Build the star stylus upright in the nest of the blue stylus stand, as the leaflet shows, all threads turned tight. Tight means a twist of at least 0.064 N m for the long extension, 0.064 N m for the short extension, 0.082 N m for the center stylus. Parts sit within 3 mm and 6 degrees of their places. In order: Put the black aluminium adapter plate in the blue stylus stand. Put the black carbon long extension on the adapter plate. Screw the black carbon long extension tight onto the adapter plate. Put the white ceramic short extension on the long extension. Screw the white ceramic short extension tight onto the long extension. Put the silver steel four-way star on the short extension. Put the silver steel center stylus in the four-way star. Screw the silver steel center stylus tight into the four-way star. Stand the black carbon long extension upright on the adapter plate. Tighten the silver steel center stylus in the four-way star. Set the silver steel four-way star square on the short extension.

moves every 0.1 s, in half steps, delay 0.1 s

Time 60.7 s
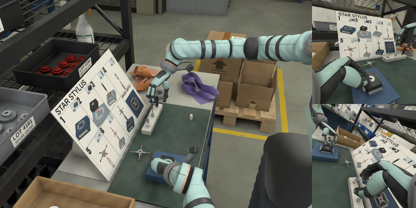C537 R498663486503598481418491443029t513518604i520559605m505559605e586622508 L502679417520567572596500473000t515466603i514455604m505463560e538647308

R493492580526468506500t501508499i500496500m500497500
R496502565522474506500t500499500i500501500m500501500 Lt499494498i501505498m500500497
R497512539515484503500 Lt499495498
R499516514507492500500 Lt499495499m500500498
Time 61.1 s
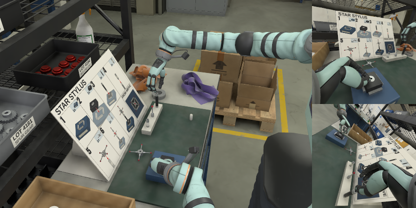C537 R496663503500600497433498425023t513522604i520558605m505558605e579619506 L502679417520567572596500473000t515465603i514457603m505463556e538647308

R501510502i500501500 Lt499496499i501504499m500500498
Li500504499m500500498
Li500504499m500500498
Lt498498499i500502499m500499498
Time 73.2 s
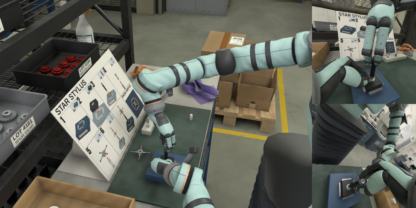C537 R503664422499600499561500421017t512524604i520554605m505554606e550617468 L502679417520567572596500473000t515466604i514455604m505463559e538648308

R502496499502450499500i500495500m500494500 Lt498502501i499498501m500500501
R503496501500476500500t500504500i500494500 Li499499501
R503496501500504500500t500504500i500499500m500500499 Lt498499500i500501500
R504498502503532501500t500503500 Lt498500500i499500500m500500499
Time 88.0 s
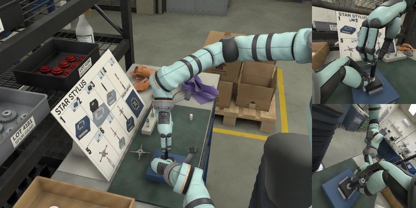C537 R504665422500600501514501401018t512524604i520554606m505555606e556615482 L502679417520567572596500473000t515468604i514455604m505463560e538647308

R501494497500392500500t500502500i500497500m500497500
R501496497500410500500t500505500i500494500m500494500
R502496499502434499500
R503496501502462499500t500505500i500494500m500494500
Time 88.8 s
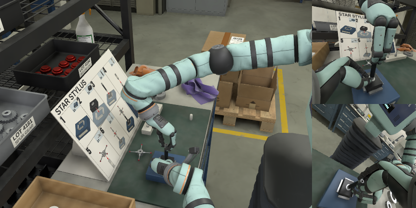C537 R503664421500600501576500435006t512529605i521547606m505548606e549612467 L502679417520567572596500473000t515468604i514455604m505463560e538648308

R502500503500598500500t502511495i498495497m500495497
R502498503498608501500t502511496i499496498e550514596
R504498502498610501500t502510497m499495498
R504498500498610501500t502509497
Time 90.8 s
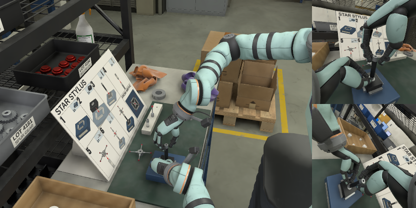C537 R504665421501600502411501455014t512527604i520552605m505553605e564613495 L502679417520567572596500473000t515468604i514455604m505463560e538648308

R498496501497392499500
R497496502497392499500t501498500
R498494501497390499500t500498501
R499494498496390498500m501500500
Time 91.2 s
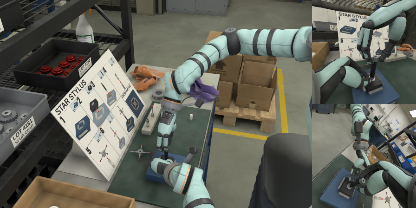C537 R504665422500600502472502404016t513526604i520554605m505554605e561612491 L502679417520567572596500473000t515468604i514455604m505463560e538648308

R501496497498390497500
R501496497499390498500
R501496497500392500500t500503500i500499500m500498500
R501496497500410500500t500506500i500496500m500495500
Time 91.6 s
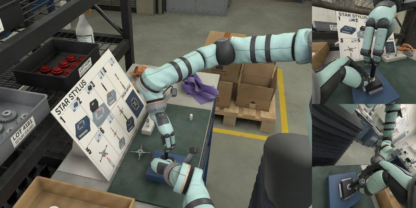C537 R503664422500600500553500415017t512524605i520554605m506554605e550612472 L502679417520567572596500473000t515468604i514455604m505463560e538648308

R502496499502434499500
R504496500502462499500t500505500i500496500m500495500
R503496501503490501500t500505500i500496500
R503498501503518501500t500501500i500496501m499500500
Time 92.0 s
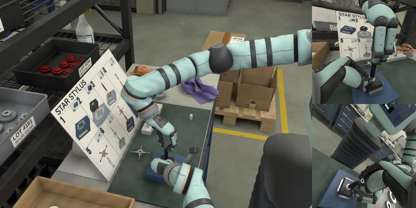C537 R503664421500600500582500443007t512530605i521549605m506549606e547611463 L502679417520567572596500473000t515468604i514455604m505463560e538648308

R504498502500544500500
R504498502500574500500t501506498i499499499m500497498
R504498502500598500500t502511497i498498498m500495498e541512592
R504498502500608500500t502513496i498497498m500494498
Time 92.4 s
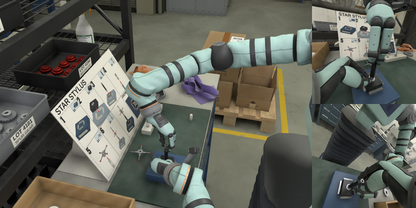C537 R503664422500600501552501414005t512530605i520548606m505549605e553613477 L502679417520567572596500473000t515468604i514455604m505463560e538648308

R503498501498610501500
R504498500498610501500i499495498m500494498
R504498500498610501500
R503500498498608501500t502510496
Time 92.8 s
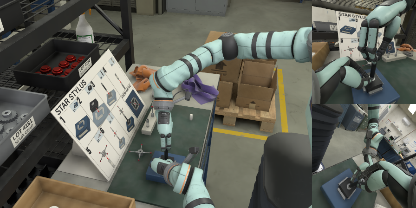C537 R504664422501600502461502408004t512532605i520548605m505549605e562610493 L503679417520567572596500473000t515468604i514455605m505463560e538647308

R503500498498606501500
R503500498498606501500
R502498496498608501500
R501498497501610502500
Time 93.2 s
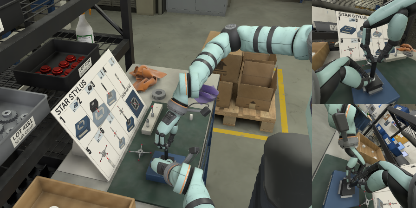C537 R504665422501600500411501455004t512532604i520548605m506549605e562610494 L503679417520567572596500473000t515468604i514455604m505463560e538647308

R501500497501610502500t502509498i499497499m499495498
R501498497501592502500t501504499i500499500m500498499
R499498498501568502500t500499500i500501500m500501500
R500498500503540501500i500501500m500502500
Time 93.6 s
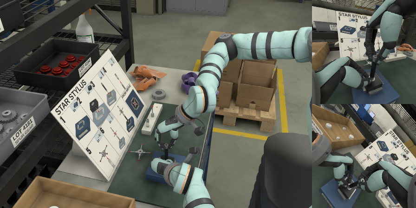C537 R504664421501600499404501526005t512532605i520548605m505549605e556613483 L503679417520567572596500473000t515468604i514455605m505463560e538647308

R500498500503516501500t500499500i500502500m500503500
Rt501498500i500503500m500503500
Rt501495500i500505500m500505500
Rt501494499i500503500m500503500
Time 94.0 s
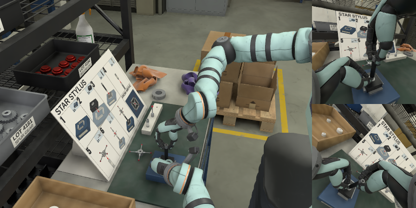C537 R504665421500600500407500538010t512529605i520551605m505552605e555613481 L502679417520567572596500473000t515468604i514455604m505463560e538647308

Rt501496500i500502500
R503498501500492500500
R503498501500472500500i500501500
R503498501500448500500
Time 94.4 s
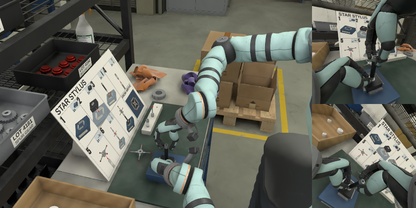C537 R504665421500600500406500533017t513524604i520553605m505554605e556613483 L502679417520567572596500473000t515468604i514455604m505463560e538647308

R502498503500420500500
R502498503499398498500
R504498502499390498500
R502496503497390499500
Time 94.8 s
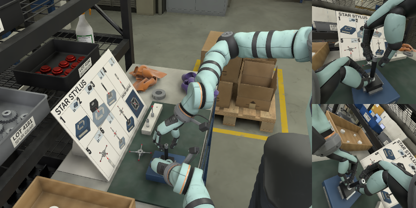C537 R504665421501600502405502470018t513524605i520554605m505554605e562610494 L503679417520567572596500473000t515468604i514455604m505463560e538647308

R499496503497392499500
R497496502497396499500
R497494502497394499500
R498494501497390499500
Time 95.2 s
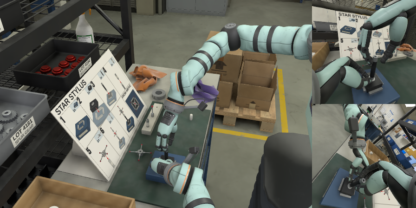C537 R504665422500600502466502406018t513524605i520554605m505554605e561608493 L502679417520567572596500473000t515468604i514455604m505463560e538647308

R501496497496390498500
R501496497496390498500
R501496497499388498500
R501496497500394500500t500504500i500498500m500496500
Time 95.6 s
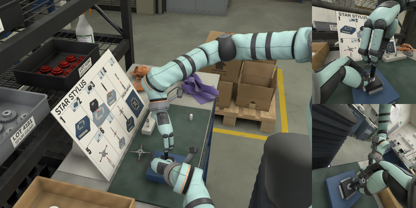C537 R504665422500600500538500408018t513524605i520554605m505554605e552611476 L502679417520567572596500473000t515468604i514455604m505463560e538647308

R501496497500416500500t500506500i500496500m500495500
R502496499502440499500m500495500
R502496499502468499500t500505500i500496500m500495500e490502458
R503496501502494499500t500505500i500496500m500499500
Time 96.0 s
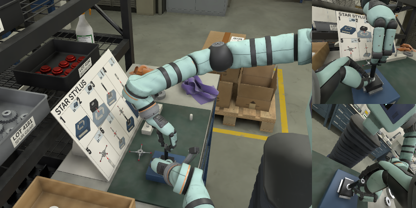C537 R503664422500600499582499442009t513529605i520551605m505550606e547610462 L502679417520567572596500473000t515468604i514455604m505463560e538648308

R504498502503524501500t500500499i500496500
R504498502501552502500t500502499i500498500m500498499
R504498502500578500500t500506498m500495498
R504500502500600500500t501511497i499498498m500493497
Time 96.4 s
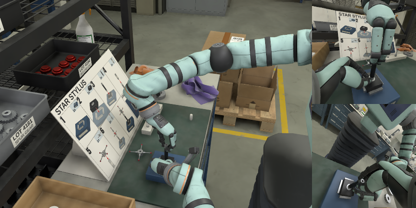C537 R503664422500600501564501423007t513530605i520548606m505549606e551613473 L502679417520567572596500473000t515468604i514455604m505463560e538648308

R504500502498610501500t502513496i499496498m500493497
R504498502498612501500
R503498501498610501500t502511496m499493497
R504500500498610501500
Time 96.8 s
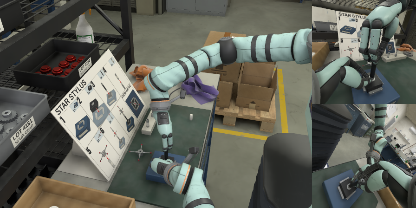C537 R504665422500600502477502403004t513532604i520548605m506549606e561614491 L502679417520567572596500473000t515468604i514455605m505463560e538648308

R504500500498610501500t501510497
R505500497498608501500
R502500496498610501500
R502498496498610501500
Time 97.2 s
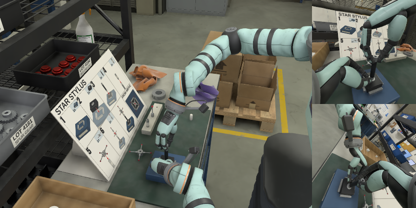C537 R504665422501600501412502452003t513532604i520548605m505548605e564612495 L503679417520567572596500473000t515468604i514455605m505463560e538648308

R501498497499610503500
R501500497501606502500t501507498i499497499m500495498
R501498497501586502500t500502500i500499500m500499500
R499498498501554502500t500499500i500501500m500501500
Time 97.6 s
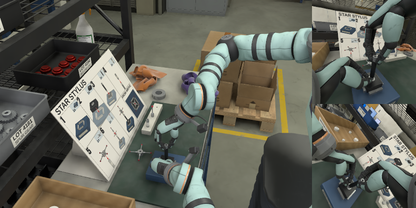C537 R504665421501600499402501518004t513532604i520548605m505548605e557616484 L502679417520567572596500473000t515468604i514455605m505463560e538648308

R500500500503506501500t500499500i500502500m500502500
R503500501503460501500t501499500i500503500m500502500
R504498502500422500500t501498499i500503500m500503500
R504498502499400498500t500495499i500505500m500506500
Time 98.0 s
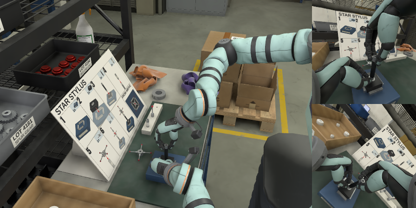C537 R504665421501600501401501511008t513530605i520550605m505550606e560615488 L502679417520567572596500473000t515468604i514455605m505463560e538648308

R501498502499392498500i500503500
R501496502497390499500t500496500
R501496502497392499500m500501500
R498496504498394501500m500499500
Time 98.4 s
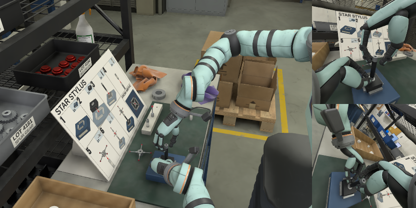C537 R504665422501600502424502435017t513525604i520554605m505555605e564610495 L502679417520567572596500473000t515468604i514455605m505463560e538648308

R497494502497394499500
R497494499496392498500
R501496497496390498500
R501496497497388499500
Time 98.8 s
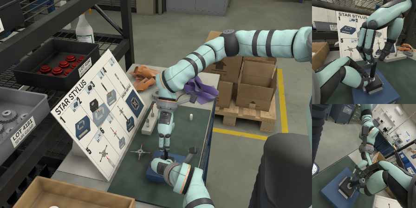C537 R504665422500600501495501400017t513525604i520554605m505554605e558613487 L502679417520567572596500473000t515468604i514455605m505463560e538648308

R501496497497390499500
R501494497499394498500t500502500i500498500m500497500
R501496497502412499500t500504500i500496500m500495500
R502496499503436501500m500495499
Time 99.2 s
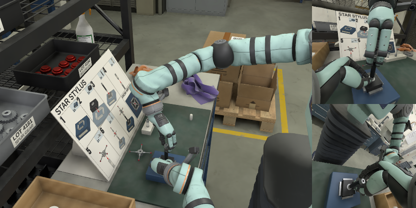C537 R503665422500600499568499427015t513525604i520553605m505553606e548611467 L502679417520567572596500473000t515468604i514455605m505463560e538648308

R503496501502466499500t500504500i500496500m500494499
R503496501502492499500t500504500i500496500m500497500
R503498501501522502500t500504500i500496500m501500500e507512517
R504498502501548502500t500499500m500501500
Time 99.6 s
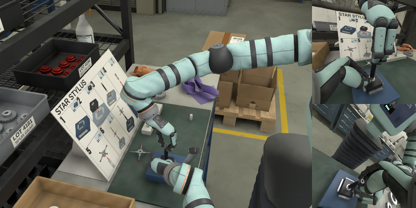C537 R503664421500600500581500441007t513529604i520549605m505549606e548611464 L502679417520567572596500473000t515468604i514455605m505463560e538648308

R504498502500576500500t500503499i499499499m500497498
R504500502500598500500t501507498i499498499m499494498
R504498502500608500500t501511496i499497498m500493497
R504498502498610501500t501509497i499496499m500495498
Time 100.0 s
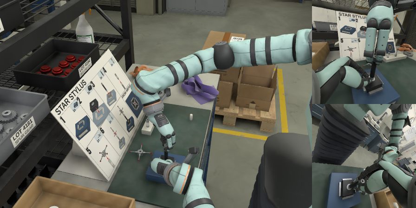C537 R503665422500600502531502405005t513531604i520547605m505548605e556616482 L502679417520567572596500473000t515468604i514455605m505463560e538647308

R503498501498612501500t501509497m500494498
R503498501498610501500
R504500500498610501500i499495498
R504500500498608501500m499493497
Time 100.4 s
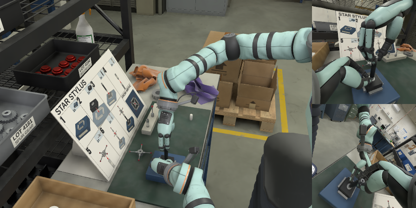C537 R504665422501600502450502414004t513532604i520548605m505549606e564613495 L503679417520567572596500473000t515468604i514454605m505463560e538647308

R503500498498608501500
R502500499499610503500
R502498499499612503500
R501498497501608502500t501506498i499497499m500495498
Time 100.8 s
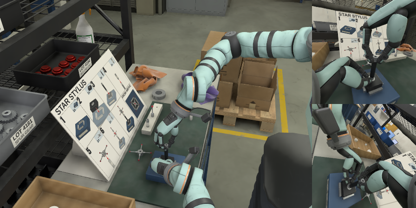C537 R504665422501600500402501478003t513532604i520547605m505547605e562616490 L503679417520567572596500472000t515468604i514455605m505463560e538647308

R501498497501588502500t500502500i500499500m500499500
R502498499503562501500t500499500i500501500m500501500
R502498499503534501500t500499500i500501500m500502500
Rt500498500i500502500m500503500
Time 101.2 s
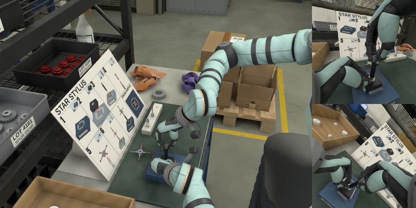C537 R504665421500600500407500536006t512530604i520548605m505549606e557618481 L502679417520567572596500472000t515468604i514455605m505463560e538647308

Rt500498500i500503500m500503500
Rt500497500i500504500m500504500
hold
Rt500498500i500503500m500503500
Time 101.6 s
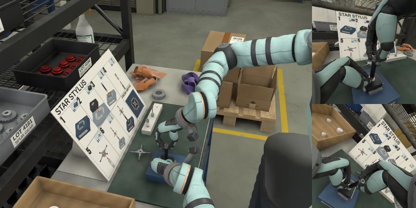C537 R504665421500600500407500538013t512527604i520552605m505553606e557618481 L502679417520567572596500473000t515468604i514455605m505463560e538647308

R501498502500490500500t501498500
R501498502500468500500
R503498501499444498500t501498500
R504498502499424498500t500499500
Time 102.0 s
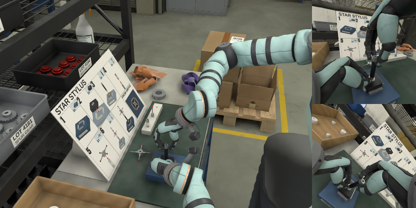C537 R504665421500600500402500521016t513526604i520553605m505554606e559618485 L502679417520567572596500472000t515468604i514455605m505463560e538647308

R502498503500412500500
R501496502498408501500
R501496502497408499500
R499496503497408499500
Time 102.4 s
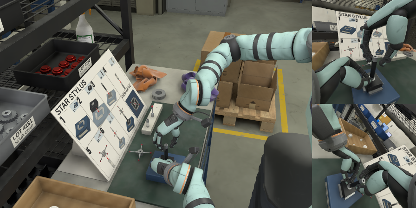C537 R504665421501600501414501449017t513525604i520553605m505555606e564614494 L503679417520567572596500473000t515468604i514455605m505463560e538647308

R499496503497408499500i500501500
R499496503497408499500
R498496501497406499500
R499496498497406499500
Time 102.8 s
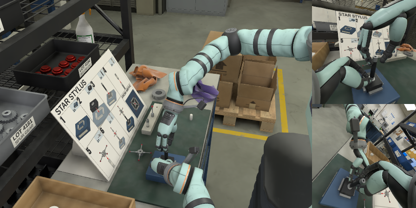C537 R504665422500600501459501409017t513525604i520554605m505555606e562612493 L503679417520567572596500473000t515468604i514455605m505463560e538647308

R500496500497408499500
R500496500499408498500
R502496499500414500500t500504500i500496500m501494499
R501496497500428500500
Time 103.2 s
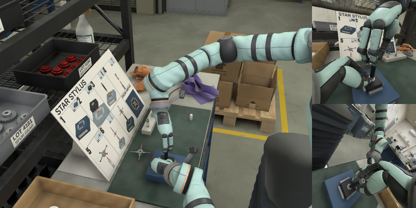C537 R504665422500600500527500404017t513525604i520554605m505554606e555614480 L502679417520567572596500473000t515468604i514455605m505463560e538647308

R502496499502452499500m501495500
R502496499502478499500t500504500i500496500m500495500
R503498501502504499500i500496500m500501500
R504498502502532499500t500504500
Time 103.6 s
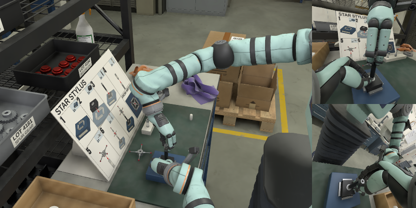C537 R503665421500600500553499415007t513529604i520549605m506548606e552613474 L502679417520567572596500472000t515468604i514455605m505463560e538647308

R502498503501556502500t500499500i499496500
R503498501501576502500i499496500
R503498501500588500500t501503499i499499500m500498500
R503500501498594501500t501508498i499498499m499496499
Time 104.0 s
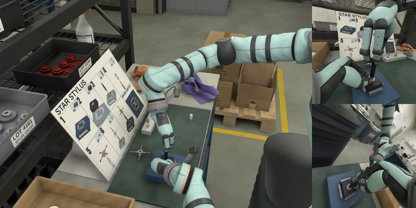C537 R504665422500600501509501400007t512529605i520546606m506551605e559614487 L502679417520567572596500473000t515468604i514455605m505463560e538647308

R503500501498594501500t501512496i499497498m499494498
R502498499498592501500
R502498499498592501500i499496498
R502498499498590501500
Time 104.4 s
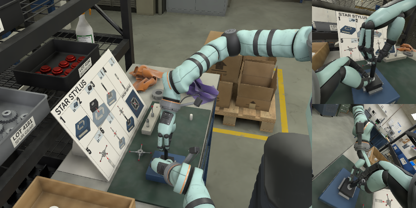C537 R504665422501600501442501418003t513532604i520546605m505550605e564610495 L503679417520567572596500473000t515468604i514454605m505463560e538647308

R499498498500592500500
R499498498500592500500t500508498
R500498500501594502500
R500498500501594502500
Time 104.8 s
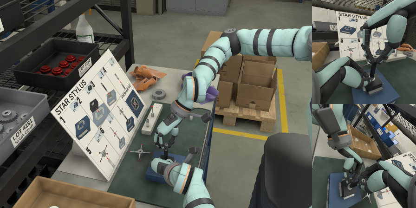C537 R504665421501600500403501475003t513533604i520546604m505550605e561613491 L503679417520567572596500473000t515468604i514454605m505463560e538647308

R500498500501586502500t500505498i499498499m500497498
R498498501501570502500t500500499i500499500m500499500
R501498502501538502500t500499500i500501500m500501500
R502498503500490500500t500499500i500502500m500502500
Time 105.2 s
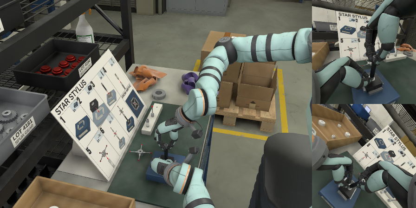C537 R504665421500600500405500533005t513531604i520546605m505550605e556615482 L502679417520567572596500472000t515468604i514454605m505463560e538647308

R502498503500450500500t500499500i500503500m500503500
R502498503500424500500t500498500i500503500m500503500
R502498503500410500500t500497499i500504500m500503500
R502498503500406500500t500497499m500501500
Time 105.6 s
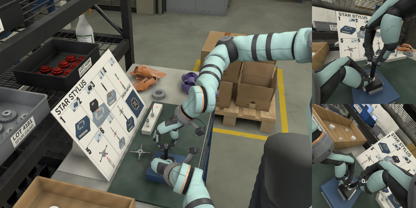C537 R504665421501600501400501491010t513529604i520549605m505553605e561614491 L502679417520567572596500473000t515468604i514454605m505463560e538647308

R503496501497406499500i500501500
R503496501497406499500t500499500i500501500
R499496503497406499500t500499501i500501500
R497494502496408500500t500498501i500502501
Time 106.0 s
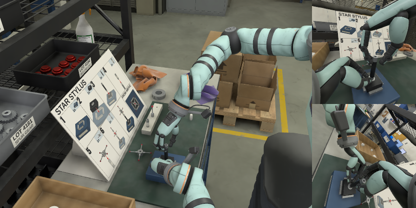C537 R504665422501600502430502428014t513527603i520551605m505554605e563608495 L502679417520567572596500473000t515468604i514454605m505463560e538647308

R497494499497408502500
R497494499498408501500m501500500
R499496498497408499500i500501500
R500496500497406499500
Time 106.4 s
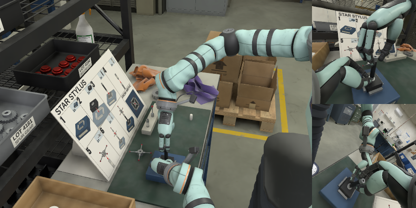C537 R504665422500600501493501400016t513525604i520553606m505554605e558612487 L502679417520567572596500473000t515468604i514455605m505463560e538647308

R500496500500414500500t500504500i500494500m500495500
R501496497500430500500i500495500
R501496497500452500500t500504500i500494500m500495500
R500496500500478500500t500504500i500494500m500494500
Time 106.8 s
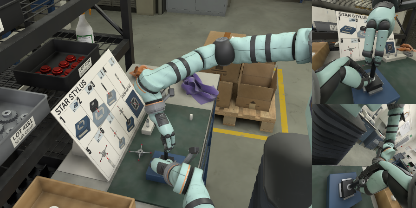C537 R504665422500600500550499413009t513528604i520549606m505550605e551612475 L502679417520567572596500473000t515468604i514455605m505463560e538647308

R501496502502506499500t500504500i500494500m500499500
R503498501503532501500t499500500i500497499m500499499
R504498502501556502500t500504498i499497498m500497498
R502498503500576500500t501508497i498497498m499494497
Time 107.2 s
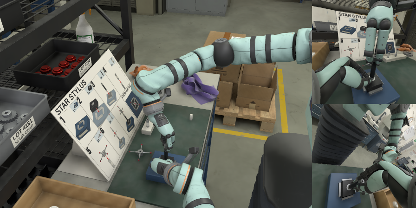C537 R504665422500600501540501408006t512529605i521546606m506549606e554613480 L502679417520567572596500473000t515468604i514455605m505463560e538647308

R501498502500590500500t502511496i498496498
R503498501498594501500t502509497m499494497
R503498501498592501500i499495498
R503498501499592503500
